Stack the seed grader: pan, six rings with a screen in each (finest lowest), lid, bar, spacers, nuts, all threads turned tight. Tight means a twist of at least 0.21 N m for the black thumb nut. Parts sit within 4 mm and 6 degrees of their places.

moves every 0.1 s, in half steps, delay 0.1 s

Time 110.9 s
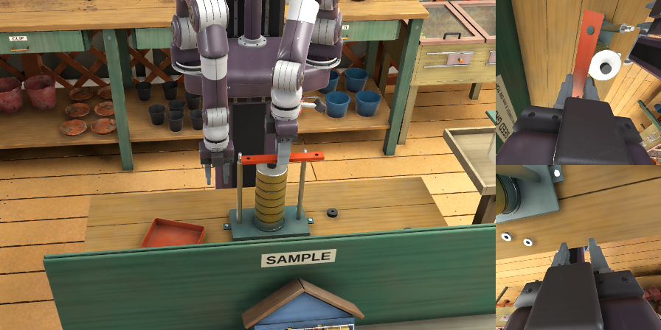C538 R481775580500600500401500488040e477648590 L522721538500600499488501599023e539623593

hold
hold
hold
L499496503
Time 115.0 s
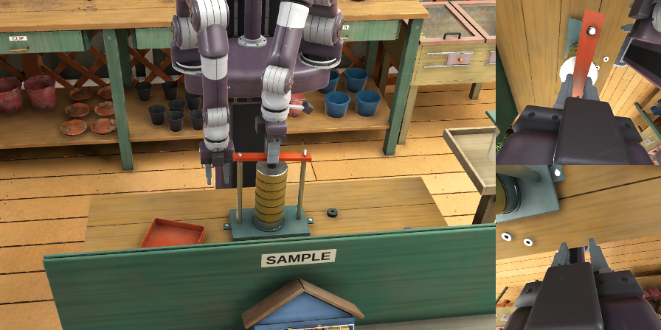C538 R481775580500600500401500488040e477648590 L518733553499600500488500599023e536623596

L500502504499502498500
hold
L500502504
L501506502
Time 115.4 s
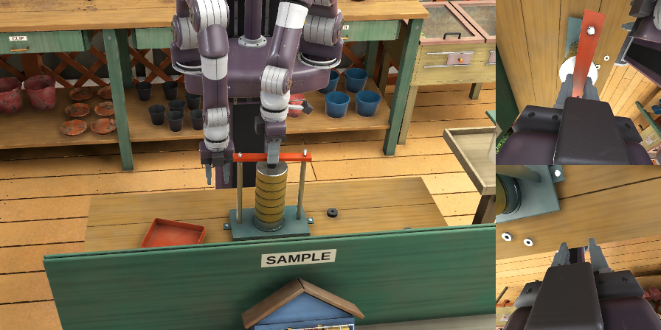C538 R481775580500600500401500488040e477648590 L518733553501600500488501599023e536623596

L501512502499498503500
hold
L501506502
hold
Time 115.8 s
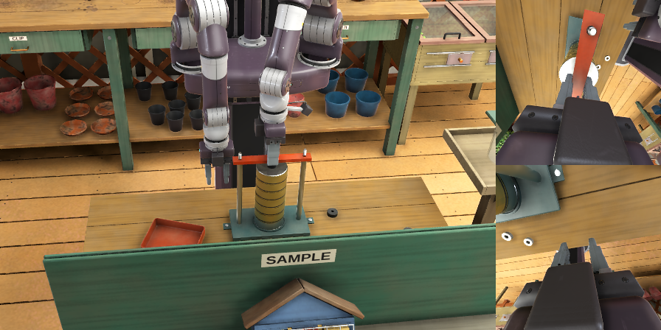C538 R481775580500600500401500488040e477648590 L518735553501600499488501599023e535624595

hold
L501500502
L501498502502498504517
hold
L501498502499500503500
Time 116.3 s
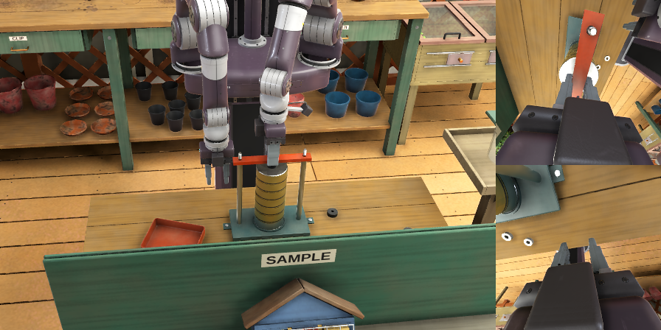C538 R481775580500600500401500488040e477648590 L518735553500600500487500599040e535624595

L500498504
L500494504
L500480504
L501466506500498500500
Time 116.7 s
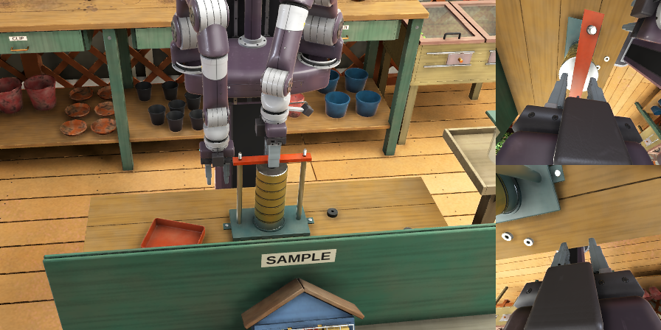C538 R481775580500600500401500488040e477648590 L518734554500600500488500599040e536623596

L503460521500488500500
L508466539500476500500
L513482554500468500500
L513498560500464500500
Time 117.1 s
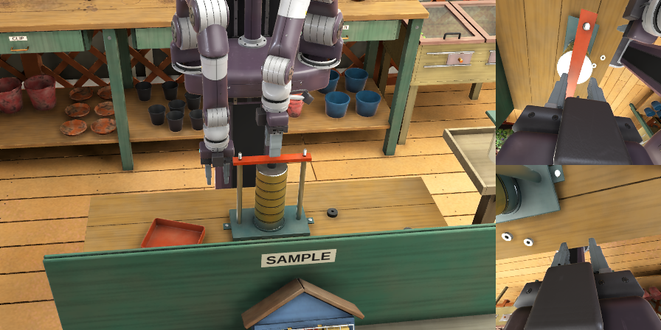C538 R481775580500600500401500488040e477648590 L519727559500600499476501597040e538617603

L513512563503462501500
L513520558503460501500
L512530552502460499500e495498504
L511538546500462500500e492506493
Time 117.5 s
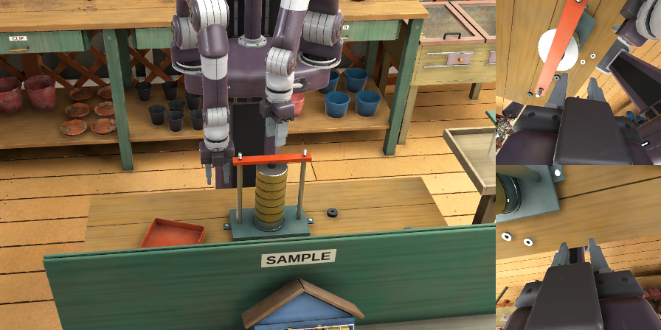C538 R481775580500600500401500488040e477648590 L522730571500600499450500586040e538615607

L512554539501462502500e488520479
L512566530501462502500e485534469
L512574521500460500500e480548459
L510580517500460500500e479554452
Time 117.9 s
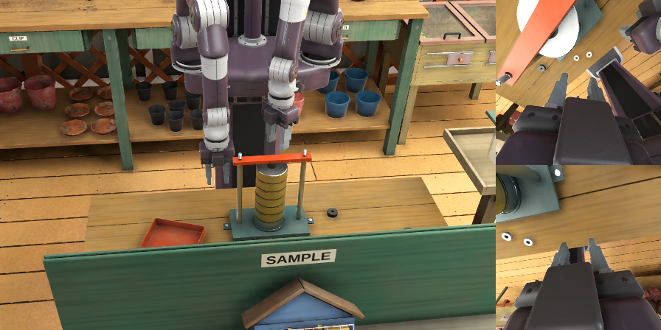C538 R481775580500600500401500488040e477648590 L524742578500600500428500569040e535621601

L510586511500462500500e478566444
L510592506500462500500
L507594501498462501500
L506596499498462501500
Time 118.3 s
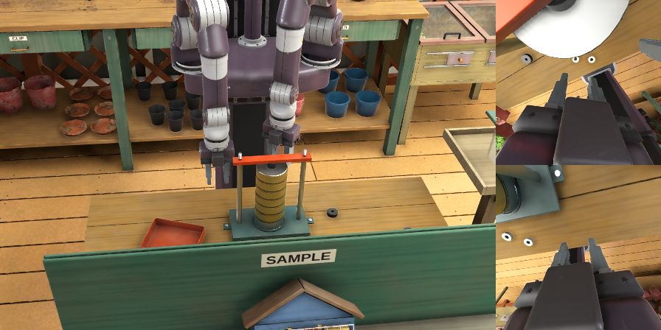C538 R481775580500600500401500488040e477648590 L526761580500600500411500546040e531637589

L505588497498466501500
L505574497498472501500
L504548500498484501500
L502520499498494501500
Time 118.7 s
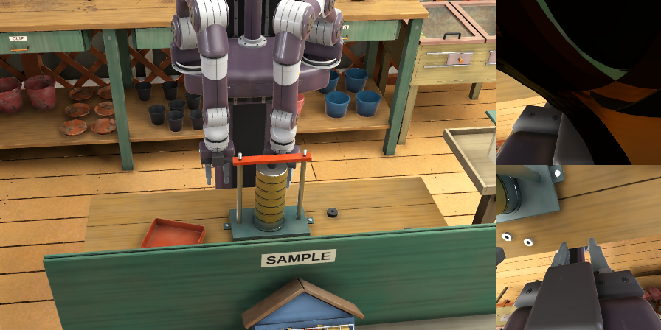C538 R481775580500600500401500488040e477648590 L527779579500600500403500524040e529652583

L500504500
hold
hold
Le520506546
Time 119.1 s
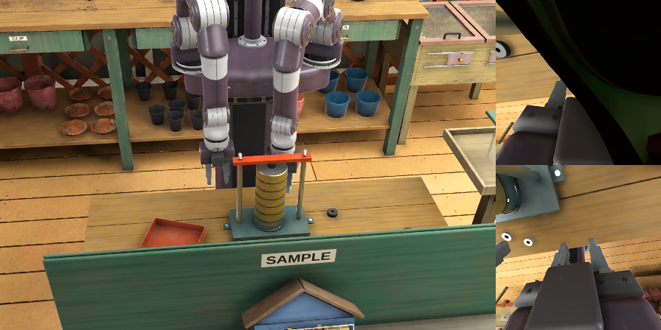C538 R481775580500600500401500488040e477648590 L527780579500600499403500523040e529653582

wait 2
L504514503
L506532504
L506546504
L503552501
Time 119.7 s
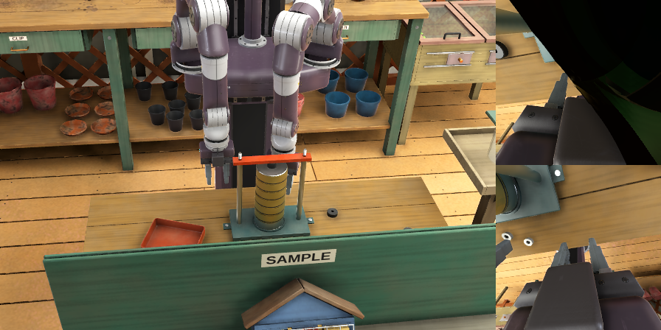C538 R481775580500600500401500488040e477648590 L528785579500600500403500523040e529659581

L501542502
L501526502
L501510502
hold
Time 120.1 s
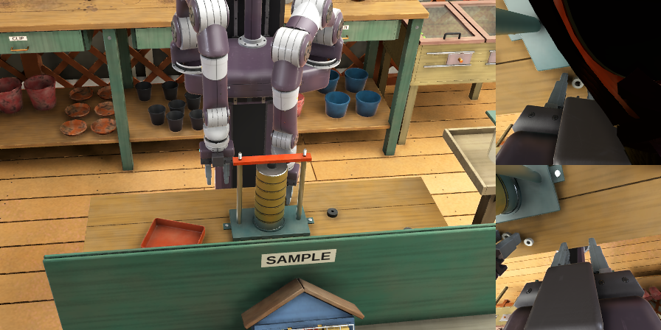C538 R481775580500600500401500488040e477648590 L528792579500600500403500523040e528665579

hold
L501502502501500502471
hold
L499502503500500500500
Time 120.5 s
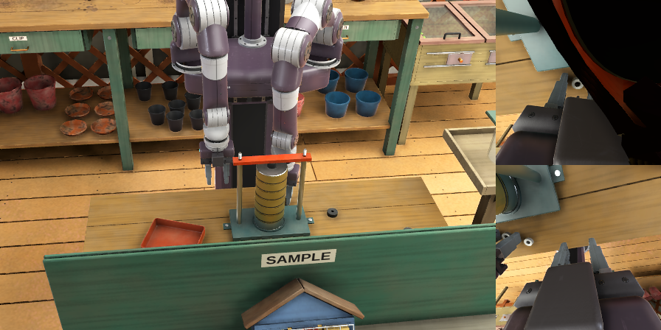C538 R481775580500600500401500488040e477648590 L528792579500600500403500523024e529665579

hold
L500500504
L502486504
L501466502
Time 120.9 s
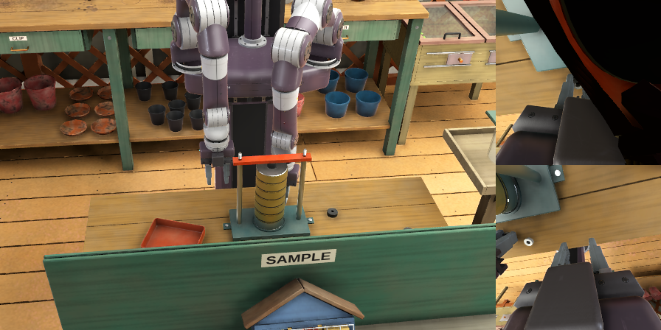C538 R481775580500600500401500488040e477648590 L528792579500600500403500523020e528664579

L503436501500498500500
L505412502
L510400502500496500500
L511398499500496500500
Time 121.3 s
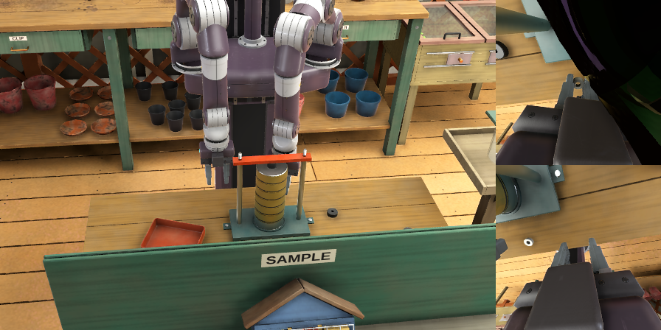C538 R481775580500600500401500488040e477648590 L529778579499600499402500522020e531648584

L512408497502494499500
L512422497
L511426495502496499500
L513416494500494500500
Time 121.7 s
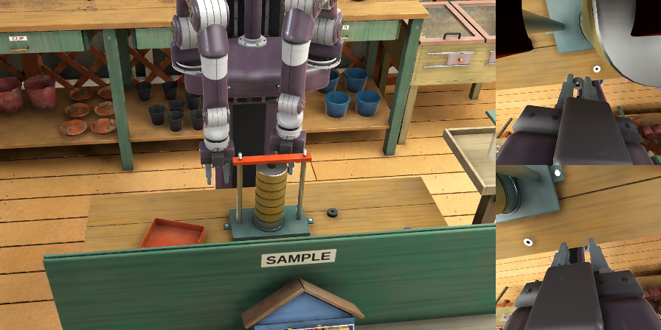C538 R481775580500600500401500488040e477648590 L531760578500600500402500519020e536632591

L515404490500492500500
L517398485500492500500
L518398478502492499500
L520400468502492499500
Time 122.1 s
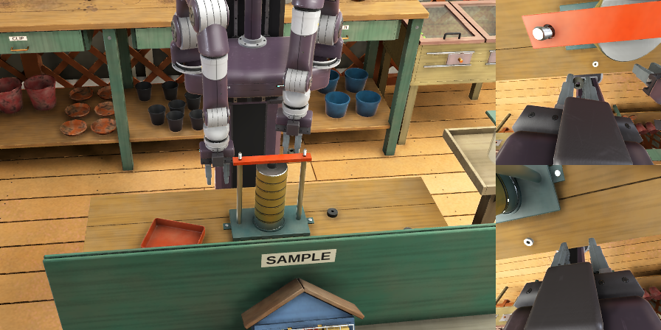C538 R481775580500600500401500488040e477648590 L534740575499600499401499513020e544617603

L519408457502492499500
L518432445
L517456434499496498500
L513480431
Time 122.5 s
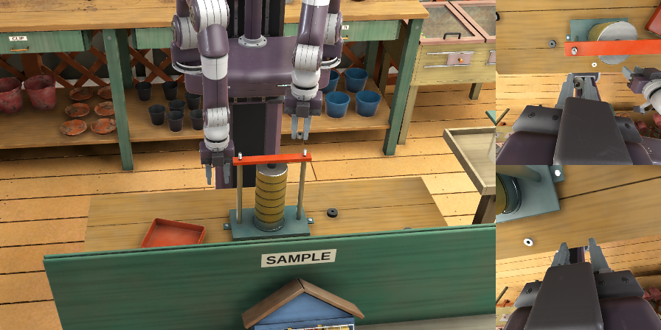C538 R481775580500600500401500488040e477648590 L538724565499600500400499509020e548612607

L509494436
L504500458
L503500483
hold
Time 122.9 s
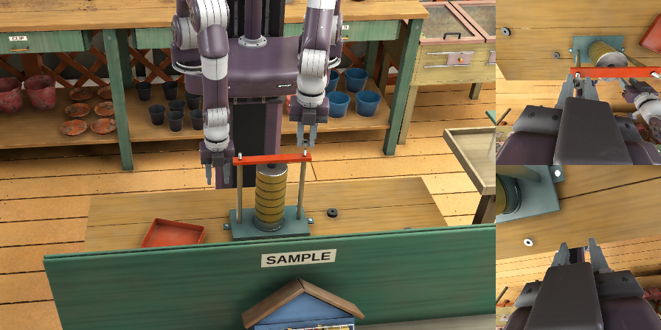C538 R481775580500600500401500488040e477648590 L540722554500600500400500508020e548615602

hold
Le499492485
hold
hold
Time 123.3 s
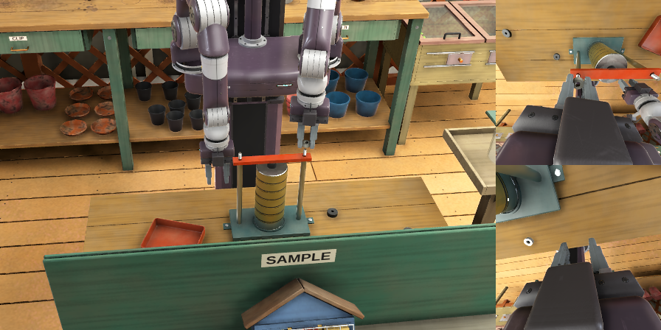C538 R481775580500600500401500488040e477648590 L540722554500600499400500508020e548614602

hold
L500506509
L501516515
L500524513
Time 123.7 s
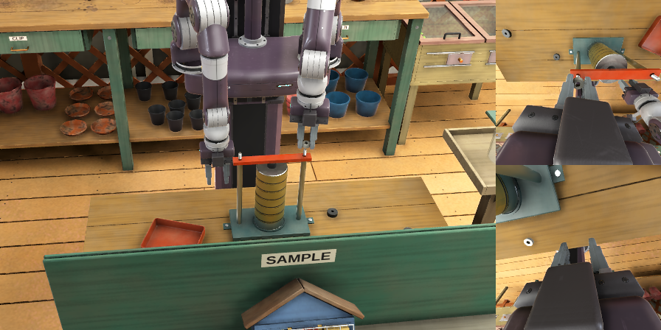C538 R481775580500600500401500488040e477648590 L540723555500600499400500508020e548615601

L499526507
L499528503
L500526500
L501522502
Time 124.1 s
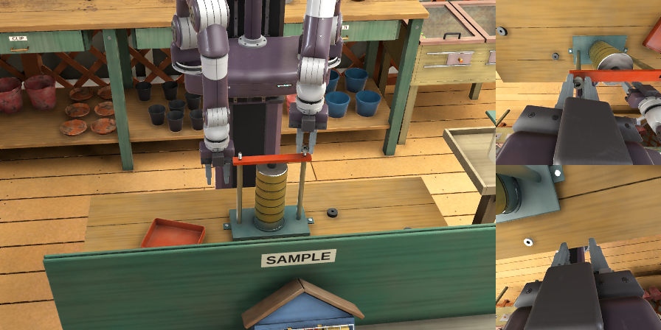C538 R481775580500600500401500488040e477648590 L540729556500600500400500508020e547617598

L501516502
L499508503
hold
hold
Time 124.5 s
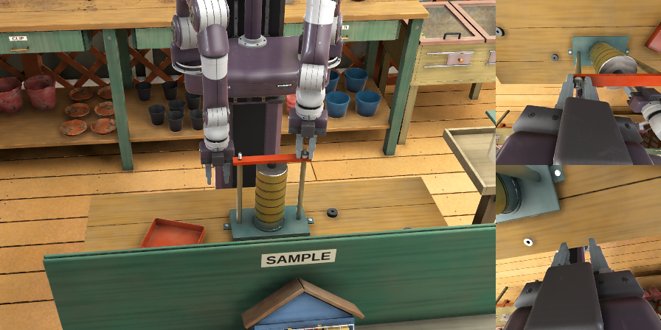C538 R481775580500600500401500488040e477648590 L540732556500600499400500508020e547618597

L501502502
L501498502501500502518
hold
hold
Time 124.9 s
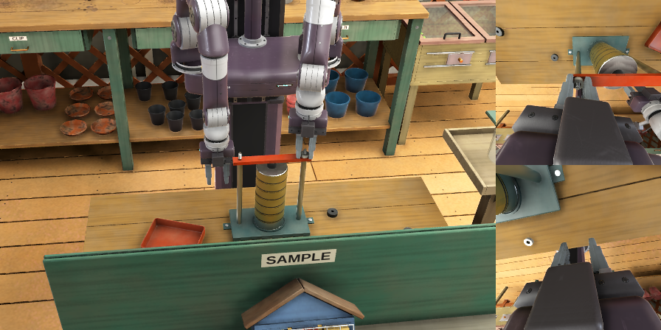C538 R481775580500600500401500488040e477648590 L540732555500600500400500508039e548619597

hold
R502500504 L499496503
R515502504 L499482503
R536502505 L502464504
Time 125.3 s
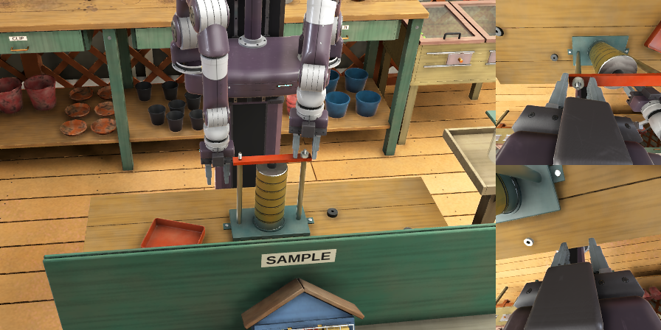C538 R481775580500600500401500488040e478648590 L540731556499600500400499508038e548618598

R567504510 L508450507500498500500
R593508513 L519444511500494500512
R606510513 L541460525500488500500
R609508514 L560482538500480500500
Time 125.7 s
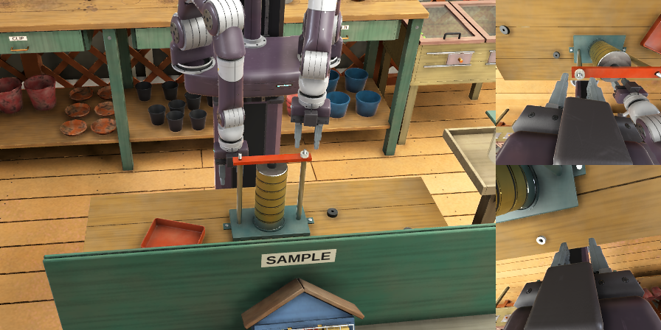C538 R496777582500600500401500488040e494650589 L542721557499600499400499505051e551612605

R599510512 L578504547502474499500
R582512509 L585520552502472499500
R551510504 L587532551502472499500
R524504499 L585540552499470498500
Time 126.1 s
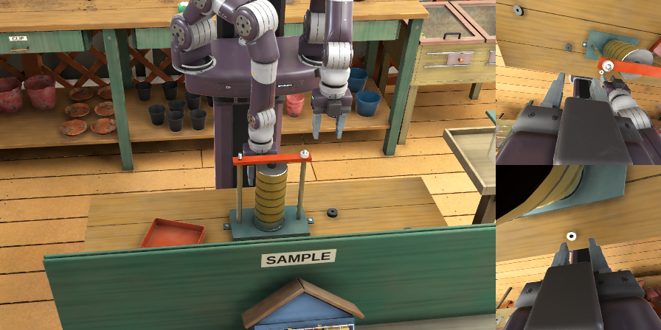C538 R515780585499600500401499488040e509653590 L559723567499600500401499486050e559610609

L584544550499470498500
R502498499 L582544551501470497500
L584544550501470497500
L585546552501470497500
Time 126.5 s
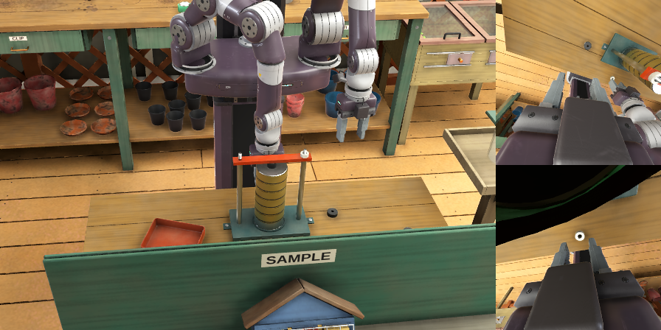C538 R516780584500600500401500488040e509653590 L577732577499600500406499466050e569613608

L585546552501470497500
L585546552501470497500
L583544549501470497500
L578540547501472497500
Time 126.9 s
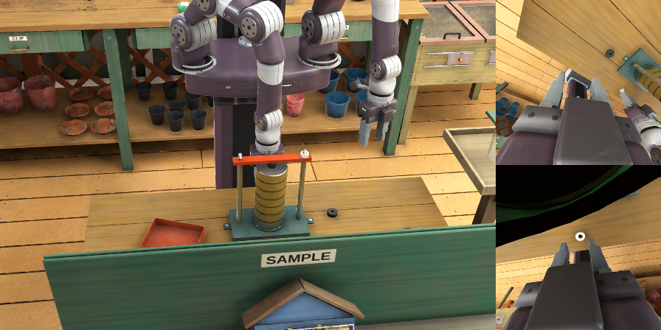C538 R516780584500600500401500488040e509653591 L594742587499600500416499446050e584620607

L558530538501480497500
L537520526499486498500
L518510514
hold
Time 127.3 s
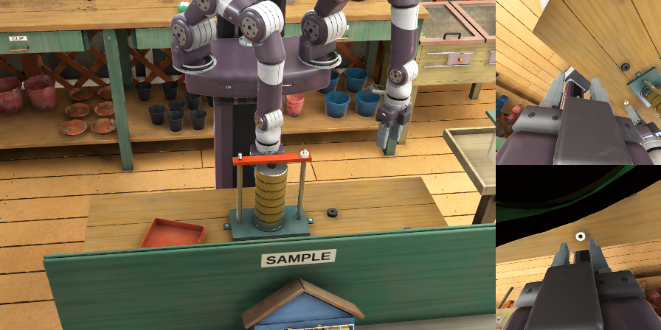C538 R517780584500600500401500488040e509653591 L606748593499600499424499435050e592624609

hold
hold
hold
L499498503
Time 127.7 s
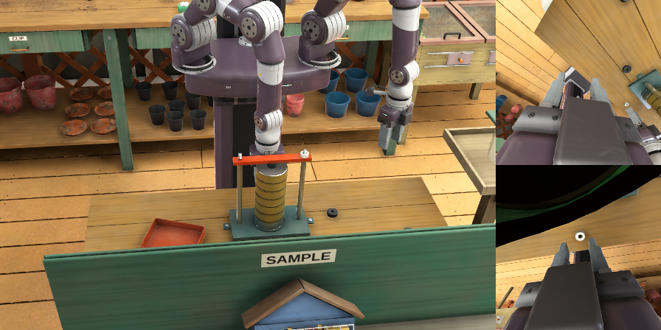C538 R516780584500600500401500488040e509653591 L606748594499600499424499435050e592624609

R496498502
L496496502
hold
hold
hold
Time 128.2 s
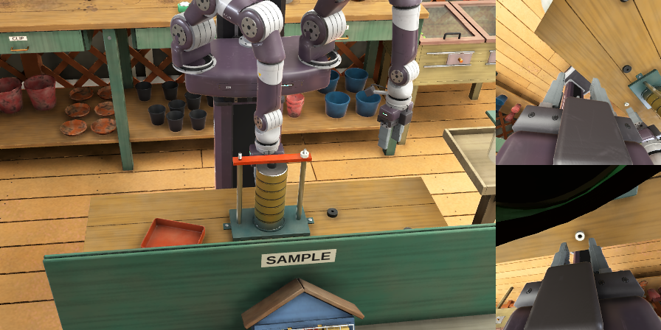C538 R516780584500600500401500488040e509653590 L606748594500600499424499435050e592624609

R495516503
R493534503
R493548503
R496550502
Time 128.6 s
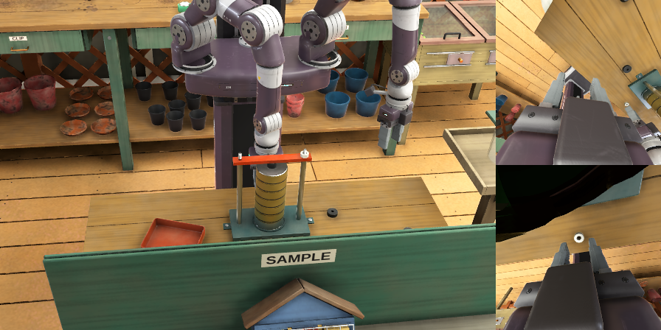C538 R516785585500600500401500488040e508659590 L606748594499600499424499435050e592624609

R496542502
R498526501499500498500
R498512501
hold
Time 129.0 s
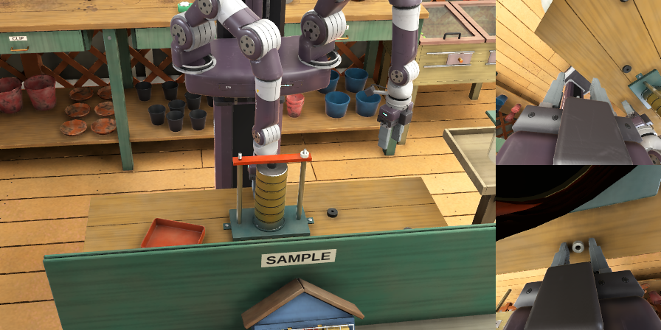C538 R515793585500600500401500488040e507666591 L606748594499600499424499435050e592624609

hold
hold
R498502501500500500472
hold
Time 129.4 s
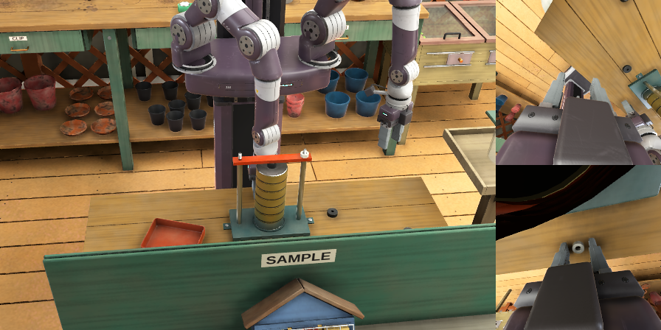C538 R515793585500600500401500488039e508666590 L606748594499600499424499435050e592624609

hold
hold
R503494501
R503478501
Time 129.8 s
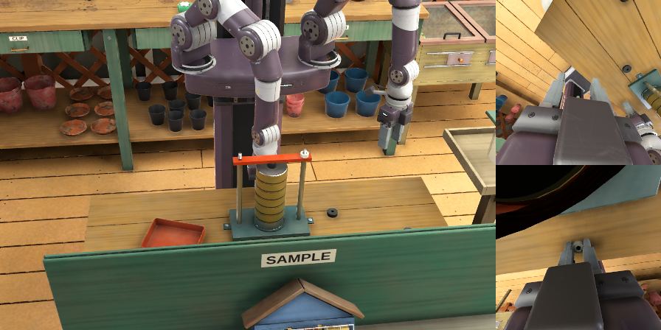C538 R515793585500600500401500488021e508665590 L606748594499600499424499435050e592624609

R497448499
R491418495
R483404493e485406492 Le498500501
R474398488
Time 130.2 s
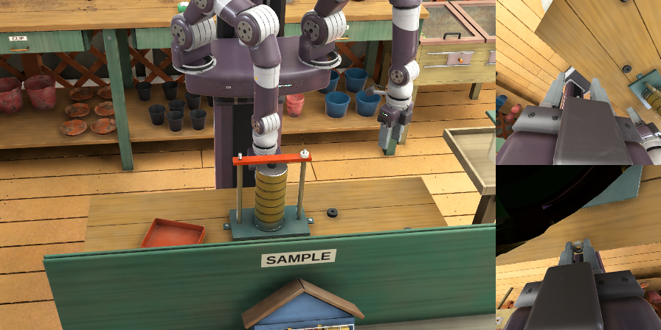C538 R514778583501600500401501488021e505651591 L606748594499600500424499435050e591624609

R471396485
R468398484
R466398481
R468400475
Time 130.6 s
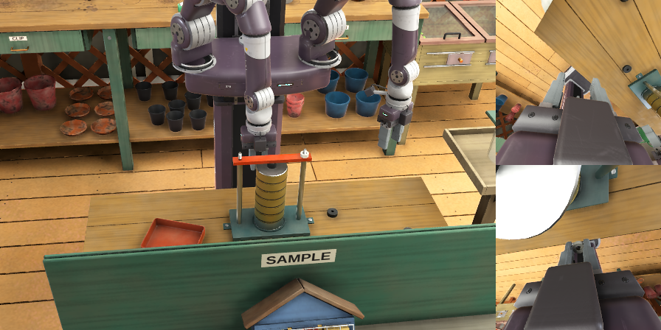C538 R509756579501600500401501488021e496631594 L606748594499600500424499435050e591624609

R469398468
R471400463
R473404458501502502500
R472408451
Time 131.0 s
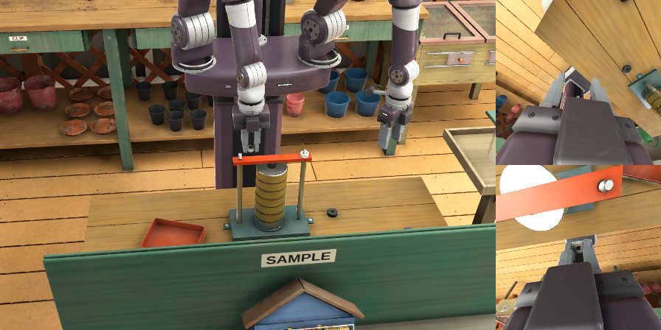C538 R503736571501600500401501489021e484617600 L606748594499600499424499435050e592624609

R472420442499502503500
R473436431
R476462427
R481486429500498500500
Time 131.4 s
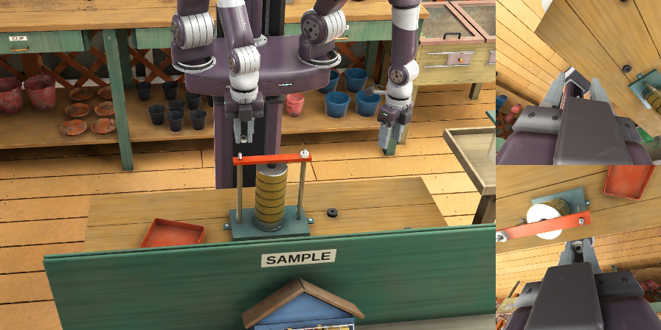C538 R499723557501600500401501490021e478613600 L606748594499600499424499435050e591624609

R487500446
R493502472
R497498493
hold
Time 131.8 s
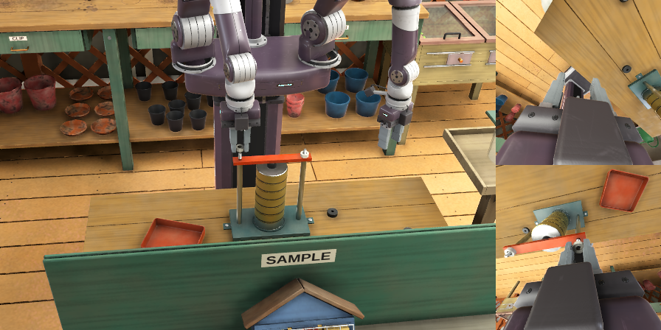C538 R498723550501600500401501489021e478616595 L606748593499600499424499435050e591624609

hold
R498500501
hold
hold
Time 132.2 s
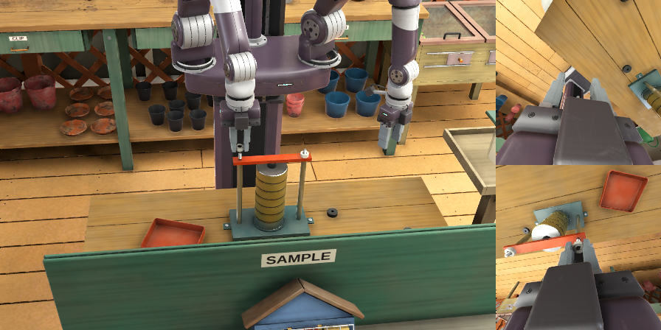C538 R498723550501600500401501489021e478616595 L606748594499600499424499435050e591624609

hold
R498504510
R499514516
R500522513
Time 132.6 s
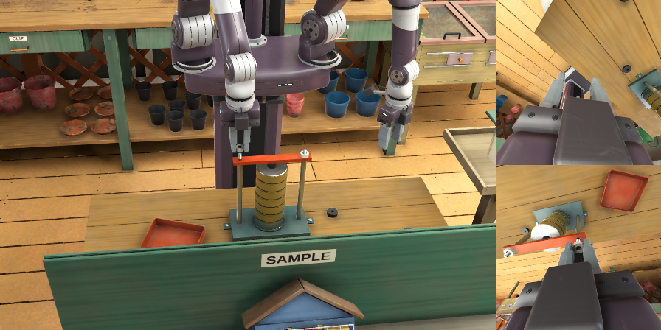C538 R498724551501600500401501489021e478616595 L606748594499600499424499435050e591624609

R498526505
R499528503
R499528503
R499522503
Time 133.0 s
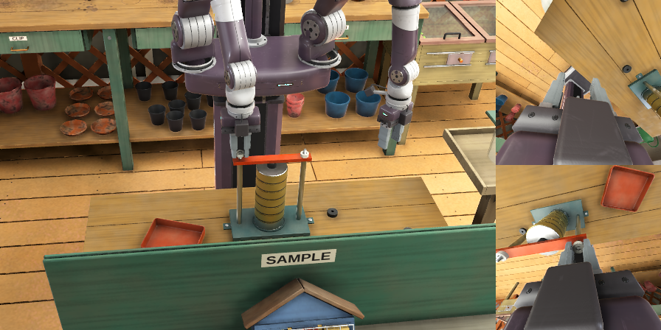C538 R498730552500600501401501489021e480619592 L606748594499600499424499435050e591624609

R498516501
R496508502
hold
hold
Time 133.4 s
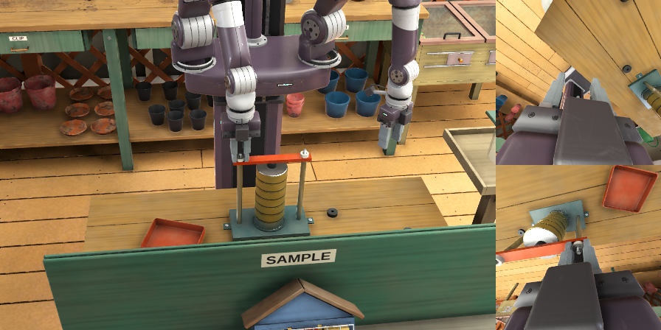C538 R498732551501600500401501489021e480620591 L606748594499600499424499435050e591624609

R497500504
R497498504500500500517
hold
hold
R496498502
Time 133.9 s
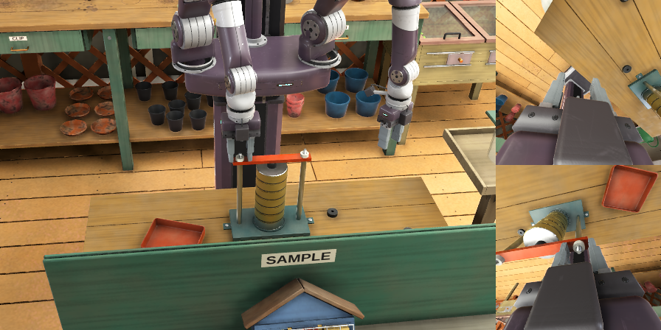C538 R498732552500600500401500489038e480620592 L606748594499600499424499435050e591624609

R498494501
R498480501
R499464503
R503450510500498500500
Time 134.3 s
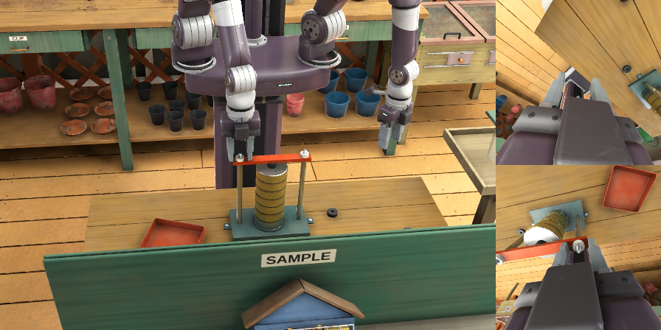C538 R498730552500600500401500489038e479618593 L606748594499600499424499435050e591624609

R512446521500496500512
R531464541500490500500
R547490560500486500500
R562516568500480500500
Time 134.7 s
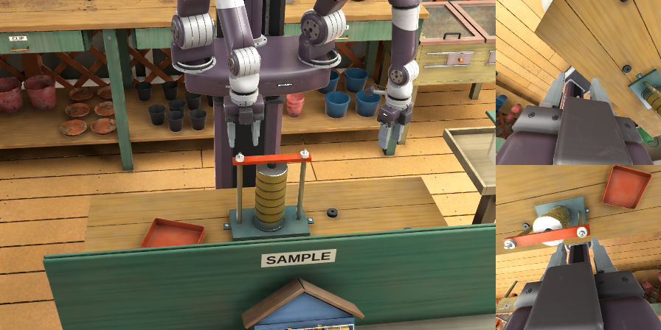C538 R502721557500600500401500484050e480613602 L606748594500600499424499435050e591624609

R569536569502476499500
R572552565502472499500
R573560558502470499500
R574566548501468497500
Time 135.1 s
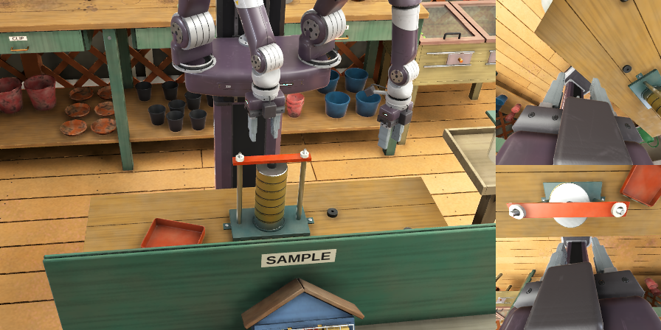C538 R517730571499600500406499466050e491617603 L606748594500600499424499435050e591624609

R575568541501466497500
R578570533499464498500
R578570524499462498500
R577570516501460497500
